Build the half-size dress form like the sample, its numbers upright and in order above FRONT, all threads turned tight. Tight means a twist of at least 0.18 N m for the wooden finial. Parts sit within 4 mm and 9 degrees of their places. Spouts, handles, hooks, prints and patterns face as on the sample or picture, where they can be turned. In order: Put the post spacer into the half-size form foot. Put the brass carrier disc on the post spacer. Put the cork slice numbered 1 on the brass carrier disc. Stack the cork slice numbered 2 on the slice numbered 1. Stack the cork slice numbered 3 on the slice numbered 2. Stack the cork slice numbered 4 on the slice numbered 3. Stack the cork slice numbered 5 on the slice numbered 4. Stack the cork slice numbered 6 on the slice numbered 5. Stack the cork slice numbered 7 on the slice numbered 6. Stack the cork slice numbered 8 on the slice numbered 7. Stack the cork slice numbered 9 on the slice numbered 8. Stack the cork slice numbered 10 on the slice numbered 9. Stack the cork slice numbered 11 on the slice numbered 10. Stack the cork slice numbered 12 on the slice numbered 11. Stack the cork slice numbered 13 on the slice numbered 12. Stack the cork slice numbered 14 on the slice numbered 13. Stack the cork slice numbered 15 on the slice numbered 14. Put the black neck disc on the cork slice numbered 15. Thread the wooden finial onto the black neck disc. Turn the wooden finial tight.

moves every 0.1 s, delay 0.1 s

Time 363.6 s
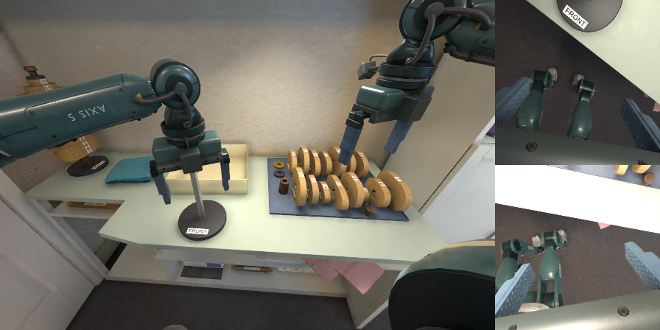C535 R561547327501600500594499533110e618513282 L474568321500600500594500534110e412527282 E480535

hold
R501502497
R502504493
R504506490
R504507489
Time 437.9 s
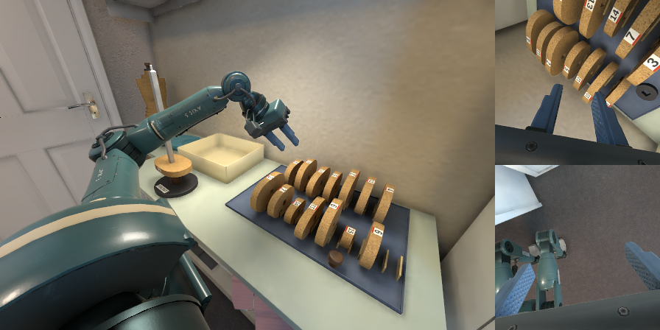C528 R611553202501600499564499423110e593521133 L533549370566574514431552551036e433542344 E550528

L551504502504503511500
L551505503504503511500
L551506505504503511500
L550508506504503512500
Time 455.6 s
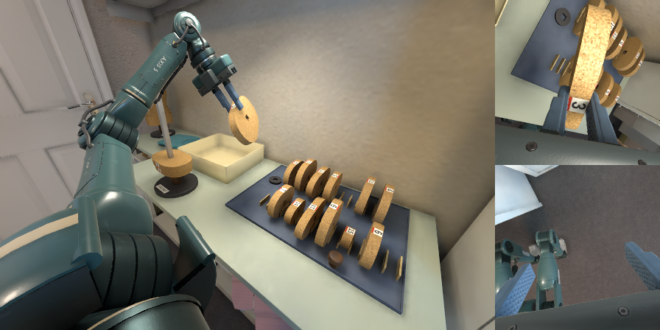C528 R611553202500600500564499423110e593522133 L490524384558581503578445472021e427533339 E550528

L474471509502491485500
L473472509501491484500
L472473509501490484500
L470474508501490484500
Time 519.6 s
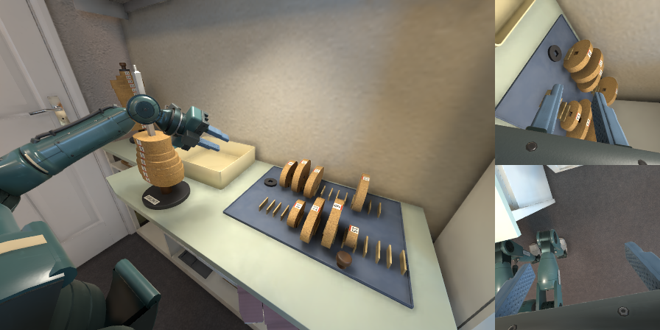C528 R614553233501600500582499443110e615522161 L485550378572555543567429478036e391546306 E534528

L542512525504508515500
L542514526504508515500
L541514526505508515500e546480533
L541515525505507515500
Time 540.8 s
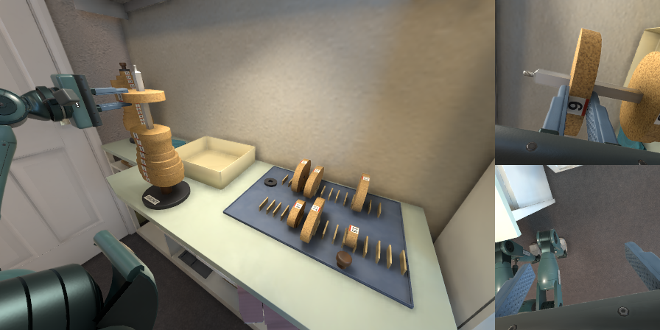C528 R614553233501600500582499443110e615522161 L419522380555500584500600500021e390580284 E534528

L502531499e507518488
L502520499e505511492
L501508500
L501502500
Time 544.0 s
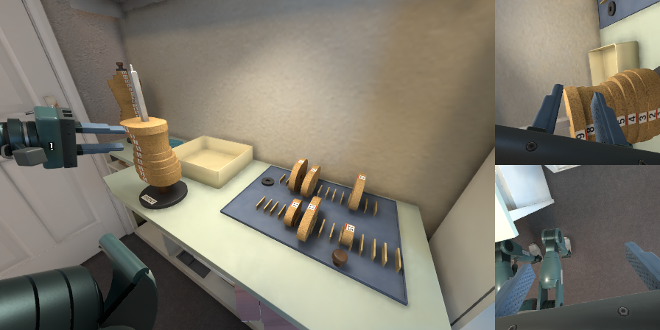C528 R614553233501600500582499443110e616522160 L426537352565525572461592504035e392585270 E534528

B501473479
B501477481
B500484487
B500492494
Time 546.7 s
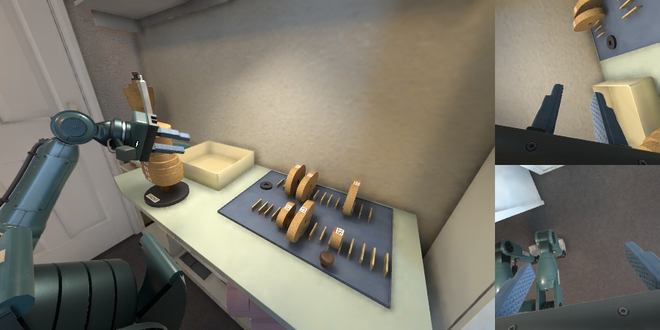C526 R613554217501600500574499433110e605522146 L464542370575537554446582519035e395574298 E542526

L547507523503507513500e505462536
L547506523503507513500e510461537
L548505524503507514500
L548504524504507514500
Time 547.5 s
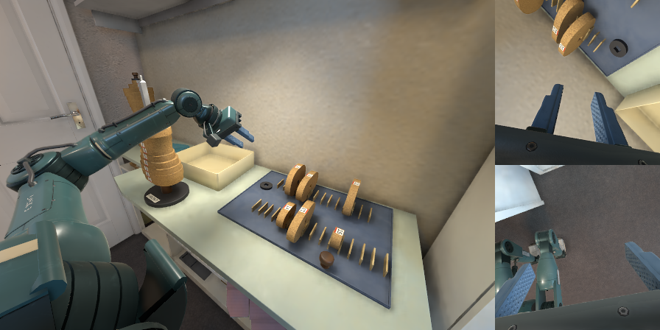C526 R613554217501600500574499433110e605523146 L503547390566561543425554538035e410542327 E542526

L548510522504506516500e552464526
L547513521504507516500e555469521
L546516520504507516500e558476517
L544521518503506516500e562483514
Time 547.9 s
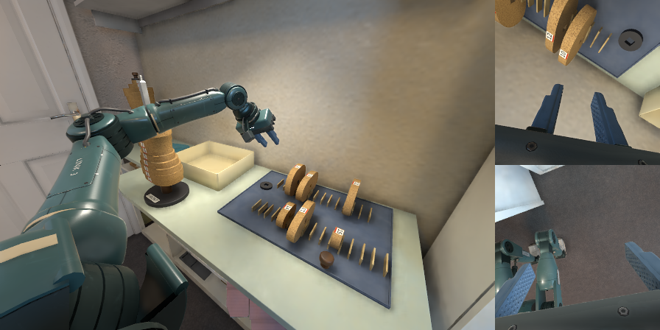C526 R613554217501600500574499433110e605523146 L524552399554574540419533549035e432526338 E542526

L543523517503505516500
L541526516503504515500
L536526513503504514500
L526521509502503510500
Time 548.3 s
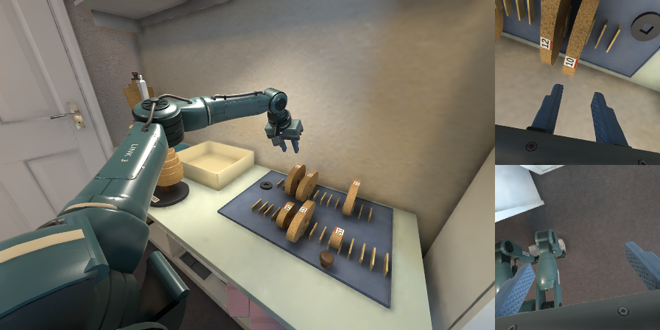C526 R613554217501600500574499433110e605522146 L543562406538584540418511557035e460522343 E542526

L515513505501502506500
L507505503501501503500
L503501501
hold
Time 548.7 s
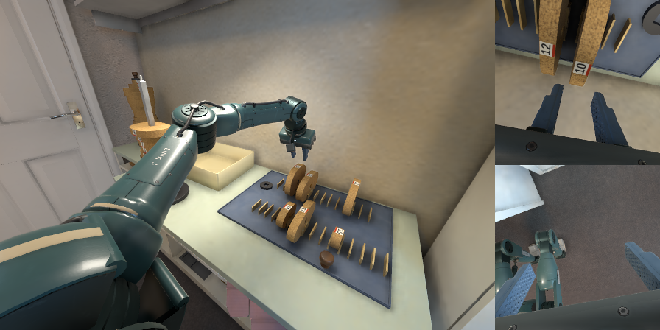C526 R613554217501600500574499433110e605522146 L551569409530587540420500560035e474524343 E542526

hold
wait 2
L499500501
hold
hold
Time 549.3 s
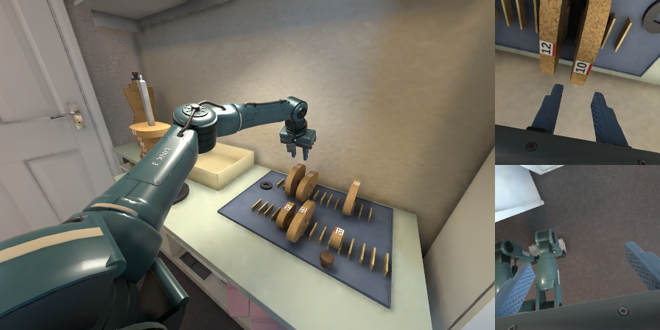C526 R613554217501600500574499433110e605522146 L551569409530587540420500560035e474524343 E542526

hold
L499507499
L498514498
L498521499
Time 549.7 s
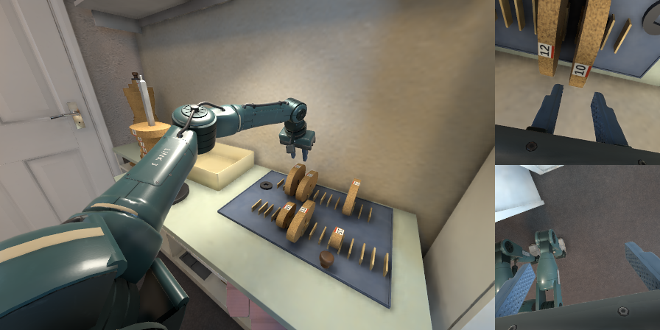C526 R613554217501600500574499433110e605522146 L550571409530587540420500560035e474525343 E542526

L499524499e497506502
L500522499
L500516500
L500510500
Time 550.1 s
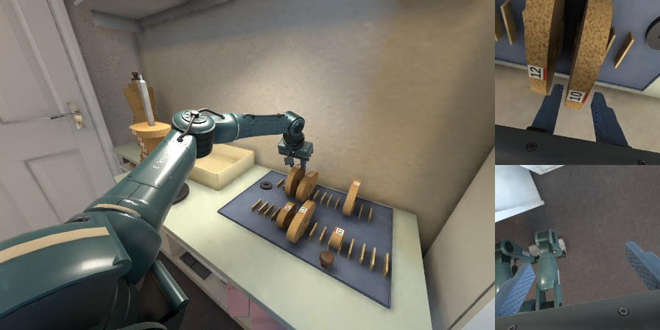C526 R613554217501600500574499433110e605522146 L550580409530587540420500560035e472528344 E542526

L500503500
hold
hold
L500499500500500500481
hold
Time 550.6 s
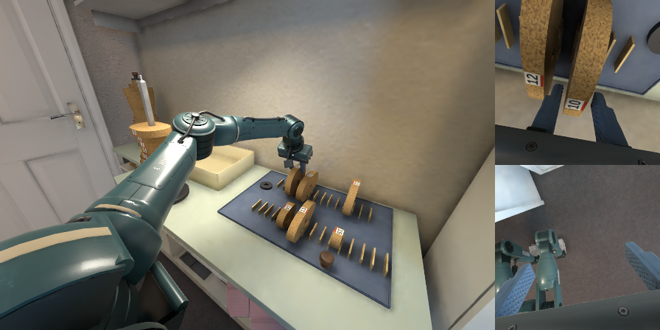C526 R613554217501600500574499433110e605523146 L550582409530587540420500560035e472529344 E542526

L500500500
hold
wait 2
L500499500
L500493500
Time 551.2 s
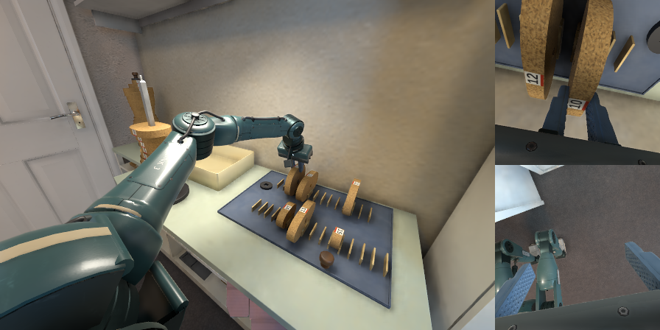C526 R613554217501600500574499433110e605523146 L550582409530587540420500560021e472529344 E542526

L499483500
L496469500501498498500
L490460499501496495500e484482497
L481455499501493491500e470481496
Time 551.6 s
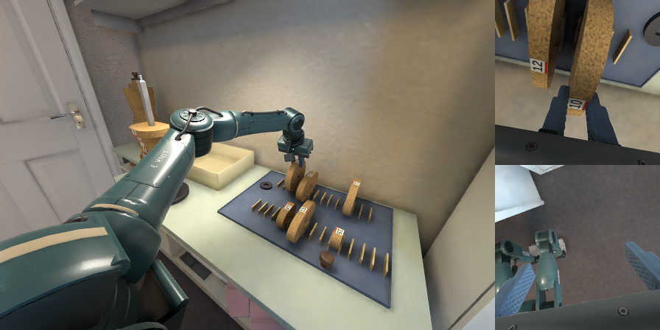C526 R613554217501600500574499433110e605522146 L549575409531586541419501559021e471526344 E542526

L473455498502491487500e457485496
L468459497503490485500e449491494
L467462497503489485500
L466464497502489485500
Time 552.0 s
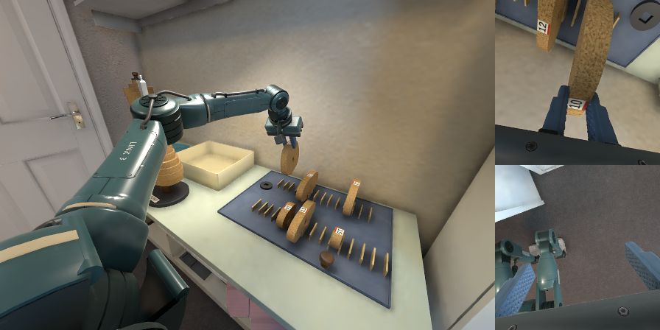C526 R613554217501600500574499433110e605523146 L537553408541577550413516547021e448519341 E542526

L465464496502489485500
L464466495503489485500
L464467495503490485500
L463468496502490485500
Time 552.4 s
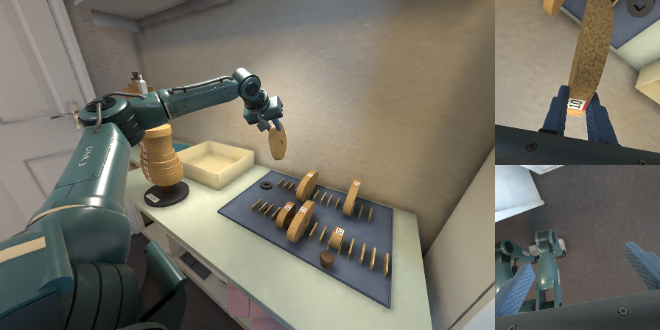C526 R613554217501600500574499433110e605522146 L521538406548564560412535533021e430523336 E542526

L462468496502489485500
L461469495503489485500
L460470494503490485500
L458472494502490485500
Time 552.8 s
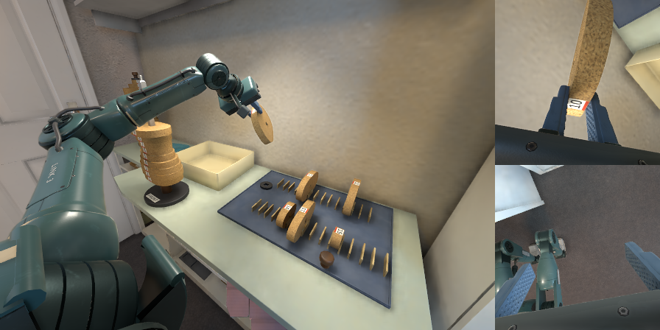C526 R613554217501600500574499433110e605522146 L506525404551551569417552522021e419529332 E542526

L458473494502489485500
L458473494502489485500
L456475494502490485500
L455477495502490485500
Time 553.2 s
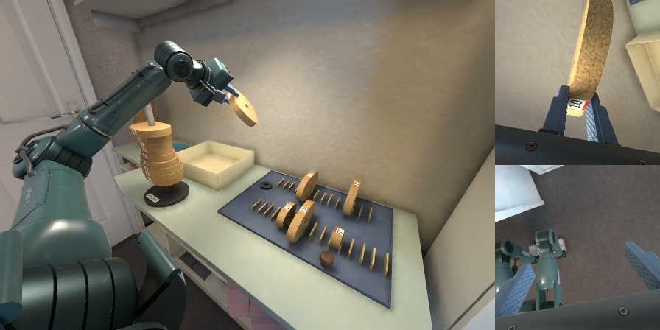C526 R613554217501600500574499433110e605522146 L487513401549537579429569512021e410538326 E542526

L455477494503490485500
L454479494503489485500
L453481494502489485500
L452483495502489484500
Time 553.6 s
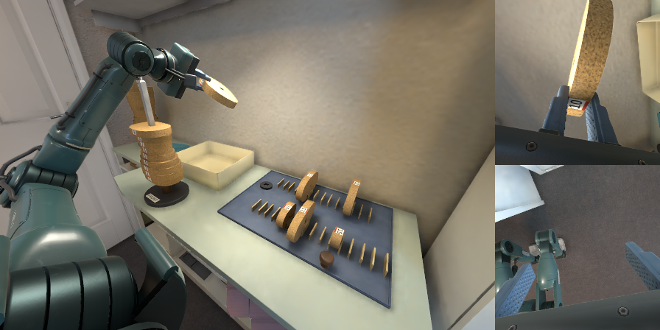C526 R613554217501600500574499433110e605522146 L464502398542521588448585504021e403549320 E542526

L450484495502489484500
L450486494502490485500
L450488495502490485500
L448491496502489484500
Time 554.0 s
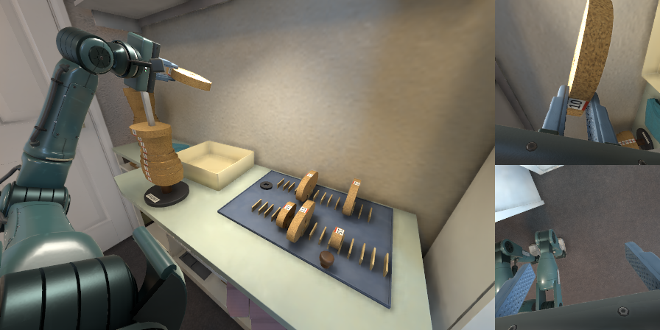C526 R613554217501600500574499433110e605522146 L442496395531510594469595500021e401557316 E542526

L448494496502489485500
L450496497501490486500
L454498498501490487500
L465500498501492490500
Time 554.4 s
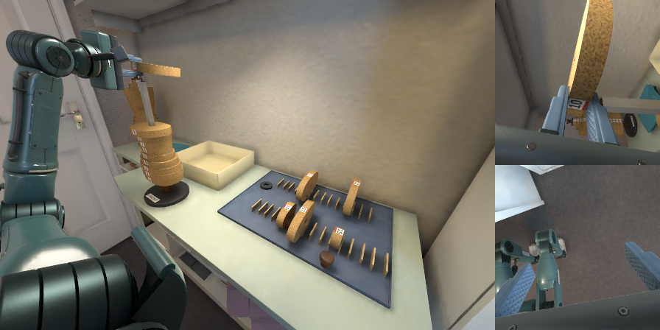C526 R613554217501600500574499433110e605522146 L422493394519503598489599499021e400561313 E542526

L477500499501495493500
L489500500
hold
hold
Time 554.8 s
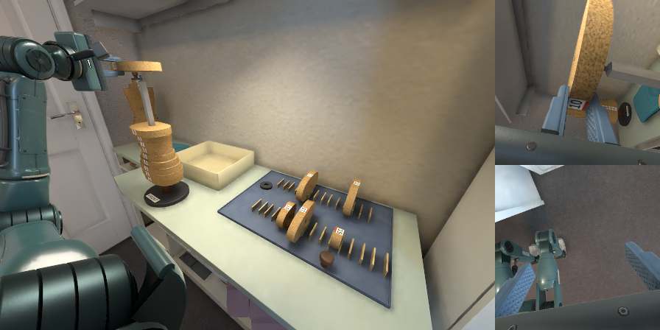C526 R613554217501600500574499433110e605522146 L411494393511500599500600500021e399563312 E542526

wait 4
L501500499
hold
L500500500
hold
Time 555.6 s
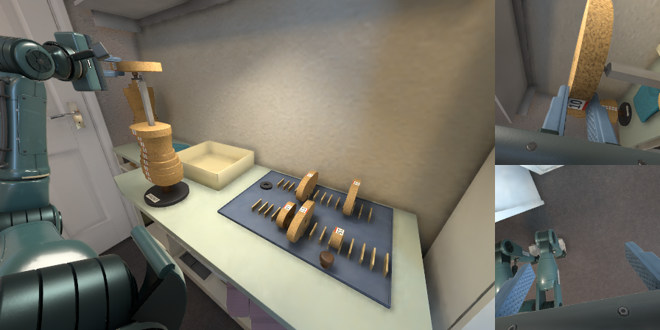C526 R613554217501600500574499433110e605522146 L411494393511500599500600500021e399563312 E542526

L500501500
L500505500501501500500
L499511501
L499515501500501499500
L500516500
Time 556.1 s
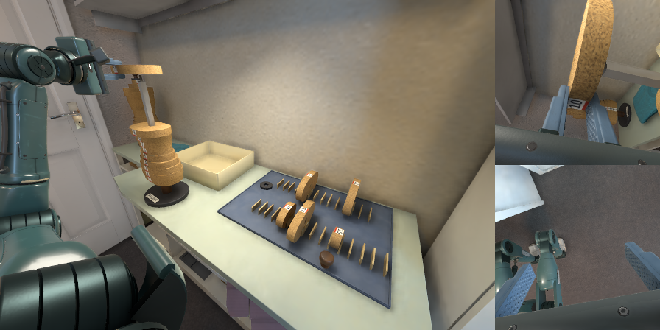C526 R613554217501600500574499433110e605522146 L411497393512500599500600500021e399567309 E542526

L500518500500501500500
L500523500
L501536502e501524483
L501545501e503532478
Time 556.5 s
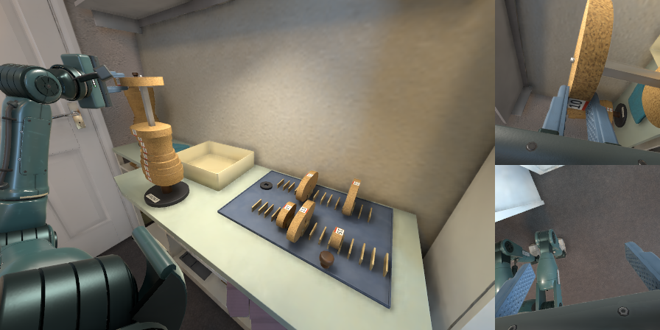C526 R613554217501600500574499433110e605522146 L411506393513500599500600500021e398575303 E542526

L501549501e505533475
L501546502e503526473
L501534502e498514474
L501522501
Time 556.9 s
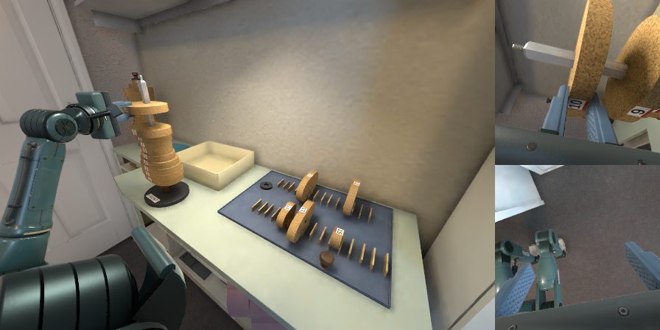C526 R613554217501600500574499433110e605523146 L411526393513500599500600500021e399586292 E542526

L501511501
hold
hold
hold
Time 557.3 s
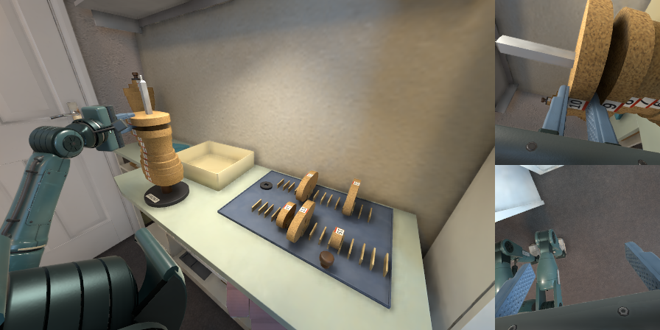C526 R613554217501600500574499433110e605523146 L411530393513500599500600500021e399587290 E542526

L501499502500500500510
L501499502500500500505
hold
L500499500
L499499497
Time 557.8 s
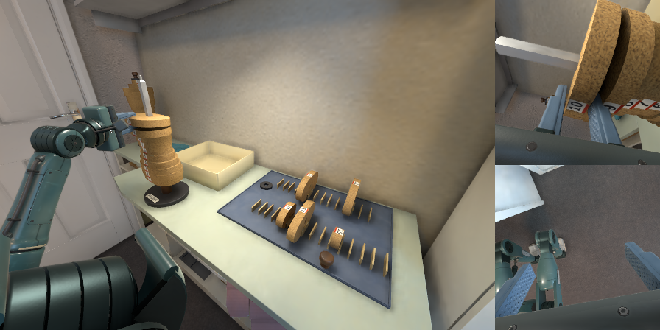C526 R613554217501600500574499433110e605522146 L411530393513500599500600500026e399587290 E542526

L499499492
L498499485
L497499479
L501499475499500499500e502508487
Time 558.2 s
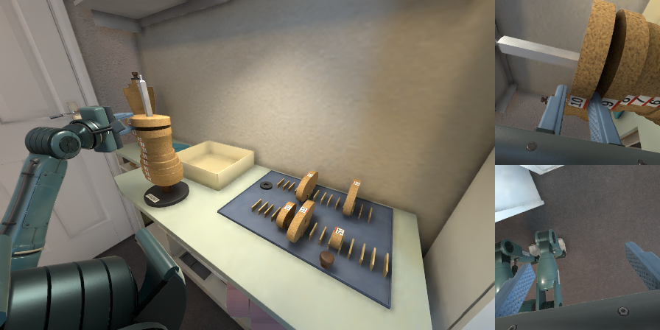C526 R613554217501600500574499433110e605522146 L410530390513500599500600500026e399588288 E542526

L508499471497500498500e502507489
L521498472494500495500e499500495
L537495478490500492500e494489508
L547494487487500490500e491477522
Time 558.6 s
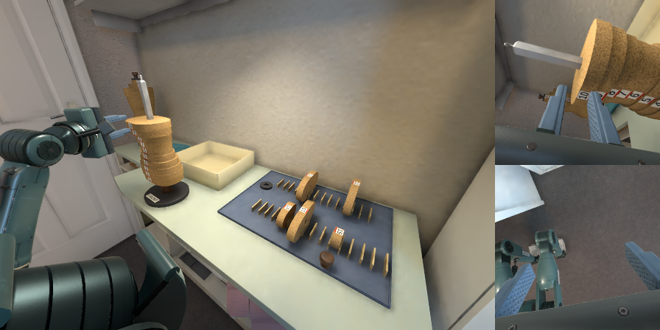C526 R613554217501600500574499433110e605523146 L415530378513504599504600496026e399590283 E542526

L551495494485500490500e491469531
L552497498485499490509e494464537
L553498501485499490500e497460540
L553500503486499490500e502457540
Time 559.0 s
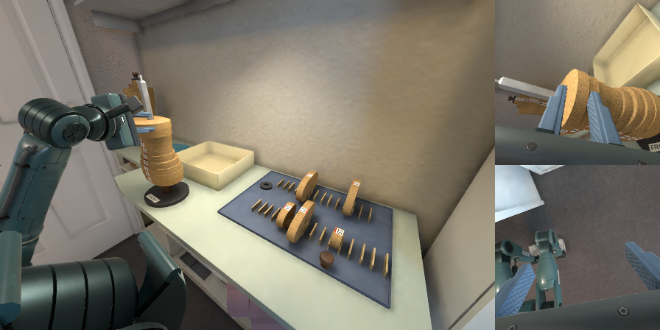C526 R613554217501600500574499433110e605523146 L437527374514522596519595475031e396577296 E542526

L553500504486499490500e507454539
L553502504486498490500e513454538
L553503504485498491500
L552504505486498491500
